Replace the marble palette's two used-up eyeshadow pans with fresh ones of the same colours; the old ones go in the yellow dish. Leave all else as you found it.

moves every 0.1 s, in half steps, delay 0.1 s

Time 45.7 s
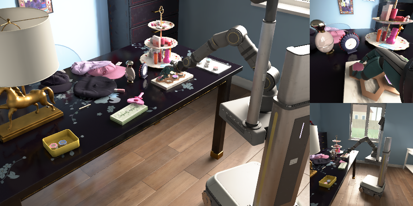C531 R514741716434574483477501597017t514519604i513558605m506538553e606658670

hold
Rt500509498i501491498
Rt500501500i500499500
R502500501t500499500i500501500
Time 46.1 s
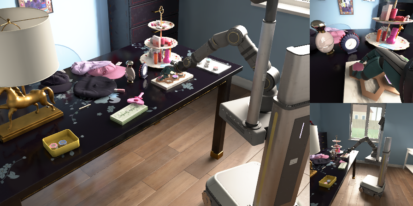C531 R514741716434573483476501597017t514519604i512558605m506538552e607658670

Rt500499500i500502500
Rt500498500i500502500
Rt500498500i500503500
Rt500495500i500507500m500499503
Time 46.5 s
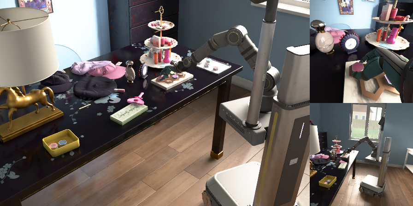C531 R514741716434573483476501597020t514516605i513560605m506538552e607658670

Rt499497500i499508500m500498506
Ri500507500m500498506
R502500501499500502500t499500500m500499506
Ri500499500m500500504
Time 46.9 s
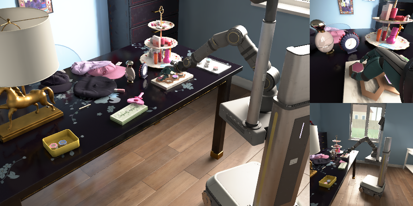C531 R514741716434573483476501597026t513513605i513567605m506536558e606658670

R502496501m500501503
R506486502
R515466504
R534448515500502500500
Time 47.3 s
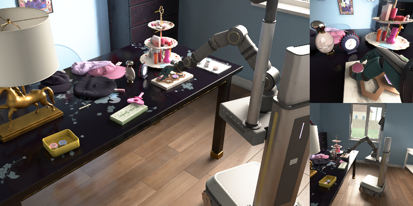C531 R514740716433573483476502597026t513513605i512566605m506537562e607658671

R560436534500508500500m500500501
R582442554500514500500
R598462576500520500500
R605484586500524500500
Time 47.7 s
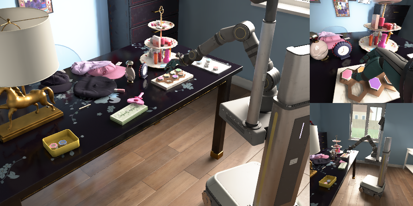C531 R524730722433573486481501598026t513513605i512566605m506537563e614652669

R608498592500528500500
R608502592500528500500
R610502593500528500500
R609502594500528500500
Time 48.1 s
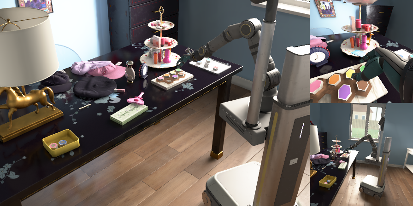C531 R542729737431572497497501600026t513513605i512566605m506537563e622649671

R609502594500528500500
R607502593500528500500
R607502593502528501500
R608502592502528501500
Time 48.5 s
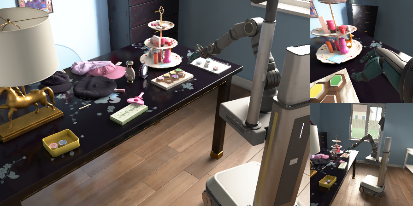C531 R560730753431572508513501599026t513513605i512566605m506537563e628649675

R608502592502528501500
R606504592500528500500
R600512592500528500500
R578524582500524500500
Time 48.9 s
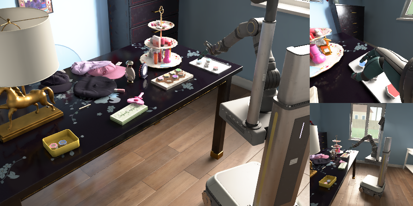C531 R578730769433572519528501596026t513513605i512566605m506537563e633651679

R544538560500518500500
R515540535
R500528518
hold
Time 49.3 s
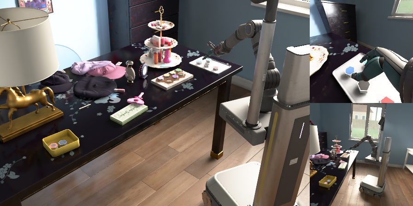C531 R585735779435572525537501593026t513513605i512566605m506537563e633655685

hold
hold
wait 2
R490510502
R478520505500502500500
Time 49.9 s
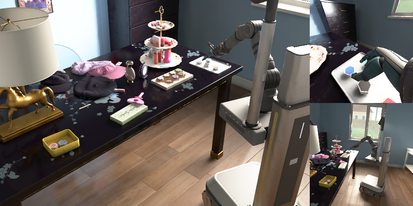C531 R585737780435572525538501593026t513513605i512566605m506537563e632656687

R468530510
R466534511
R471530510
R478524508
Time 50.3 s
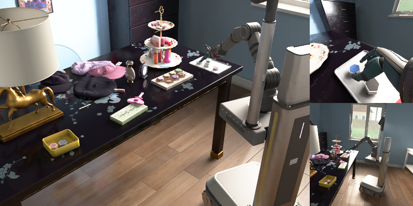C531 R580741781435572526538501592026t513513605i512566605m506537563e628659689

R488514505
hold
hold
hold
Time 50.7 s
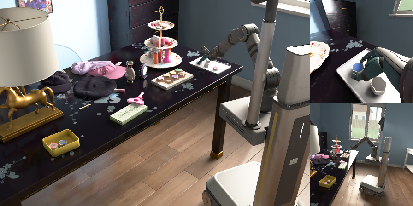C531 R578744782436572526538501592026t513513605i512566605m506537563e625662690

Rt500503500i500497500
Rt500505500i500495500
Ri500495500
Rt499505500i500495500
Rt499504500i500495500
Rt499500500i500499500
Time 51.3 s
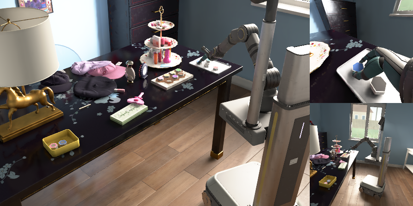C531 R578744782436572526538501592018t513518605i512560605m506537563e625662690

Rt501505499i501494499m500500499
R500500500t502512497i502488497m500500497
R500496500t502517496i502484496
R500478500m500500497
R498456496t501516496i502483495m500500497
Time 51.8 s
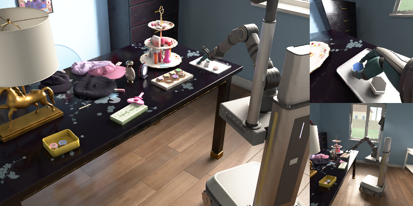C531 R578744782436572526538501592016t513519604i513559605m506537561e625662690

R485438477500494500500
R466432454502488501500m500500497
R446448427500480500500t501517496
R433470409500476500500
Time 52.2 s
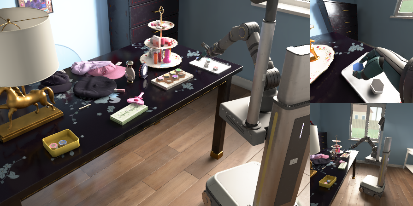C531 R575736779435572524536501593016t513519604i513558605m506537557e625657685

R423486398500472500500m500500498
R423492395500472500500
R421492394500470500500
R421494394500470500500m500501498
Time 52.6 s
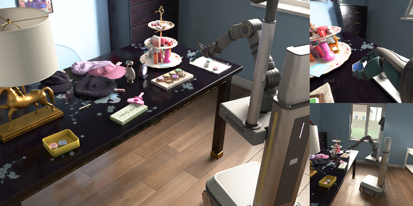C531 R563732763432572515522500598016t513519605i513558605m506537555e626652678

R420494396500470500500
R420494396499470502500
R420494396497472500500
R423492395499472502500
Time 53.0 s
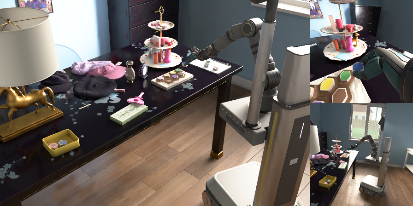C531 R550731745431572503505500600016t513519605i513558605m506538553e625649674

R421492394500472500500
R423494395500470500500
R423500398500472500500
R430510409500474500500
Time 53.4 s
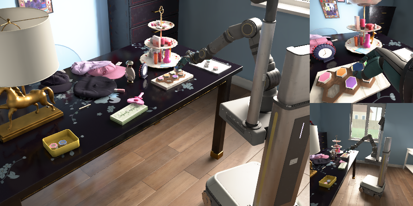C531 R537730727431572492489500599016t513519605i513558605m506538553e623648669

R449524433500480500500
R469536459
R487530481
hold
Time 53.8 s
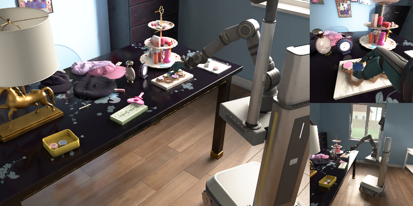C531 R527733714433572484477500597016t513519605i513558605m506538553e619650669

hold
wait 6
R502500501
R502504501499498494500
R499508502503498487500
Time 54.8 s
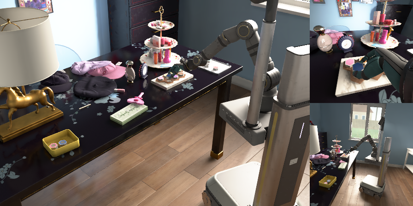C531 R526735713433572483476500597016t513519605i513558605m506538553e618651670

R499510502504498483500
R498512499505498481500
R500510500505498481500
R500510500
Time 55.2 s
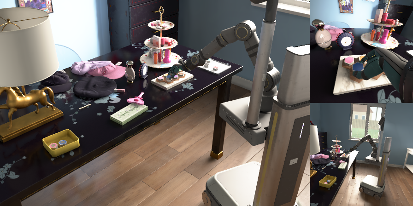C531 R526737713439578484475501597016t513519605i513558605m506538553e615651667

R500510500
R499508502
R499506502500500503500
R502506501497500513500
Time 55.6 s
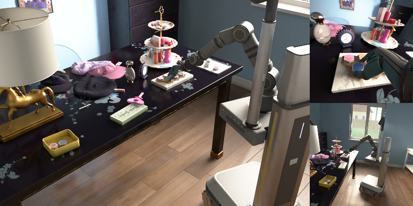C531 R526739713444581485475501597016t513519605i513558605m506538553e612651664

R506508502493500521500
R507506504494500523500
R506504502495500519500
R503502503497500513500
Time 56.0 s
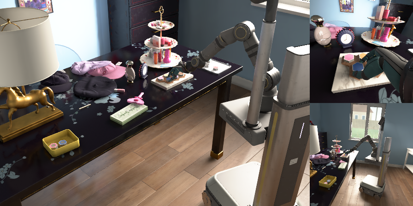C531 R526741713437576483475501597016t513519605i513558605m506538553e615652671

hold
hold
hold
Rt501516496i502485496
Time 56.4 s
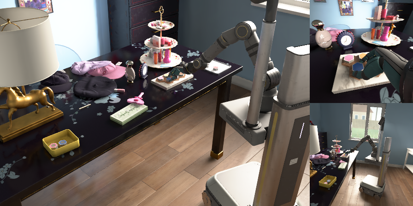C531 R527741713433572482475500597016t513519605i513558605m506538553e617653674

Rt501508499i501493499
Rt500499500i500501500
hold
Rt500499500i500502500
Rt500498500i500502500
Rt500497500i500504500
Rt500495500i500506500m500499504
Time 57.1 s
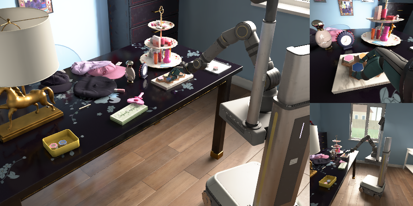C531 R527741713433572482475500597020t514516605i513560605m506538553e617653674

Rt499496499i500507500m500498506
Rt499496499i500506500m500498506
Rt499500500m500500505
R502498501m500500504
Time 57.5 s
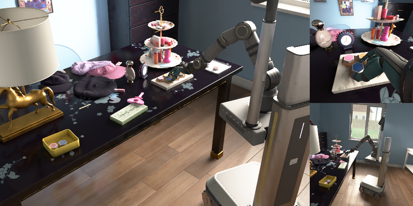C531 R527741713433572482475500597026t513512604i513565605m506536559e617653674

Ri499502500
R506482502t500501500
R516460506
R529428503i500499500
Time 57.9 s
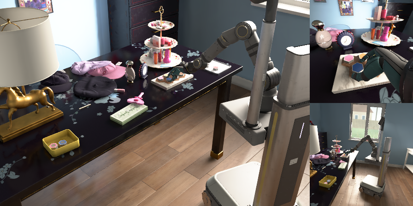C531 R527740713433572482475500597026t513513605i512568605m506536562e618653674

R541400495i500498500
R544382481i500497500
R544374469
R536388465
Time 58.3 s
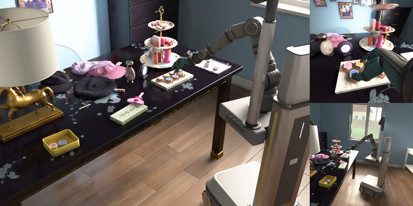C531 R533723712433572482475500597025t513513604i512566605m506536562e626646666

R528408469
R519440480
hold
R503488497
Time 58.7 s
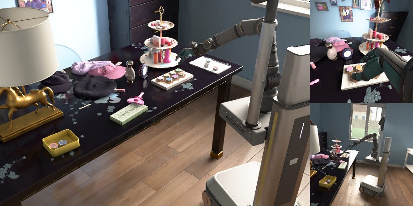C531 R537710707433572482475500597025t513513604i512565605m506536562e635640653

hold
hold
R502500501
hold
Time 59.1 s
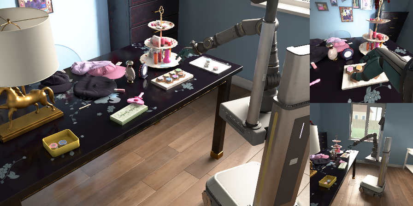C531 R538708706433572482475500597025t513513604i512565605m506536562e636640652

hold
hold
hold
hold
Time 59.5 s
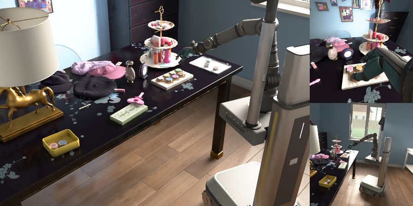C531 R538708706433572482475500597025t513513604i512565605m506536562e636640652

hold
hold
hold
hold
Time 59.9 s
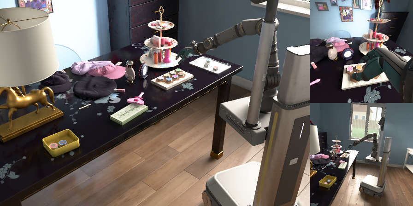C531 R538708706433572482475500597025t513513604i512565605m506536562e636640652

done
